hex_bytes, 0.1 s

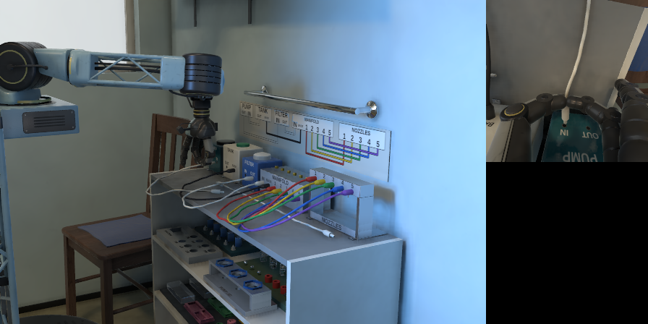R -150 448 2056, 0 100 0, -55 0 83, 0, tips 0 -12 160, 30 95 177, 0 7 162, -30 94 176. Camera 491, 0 21 98, 100 0 0

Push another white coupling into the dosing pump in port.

7E8801804800800800FFF800800800800800800800800800800800800
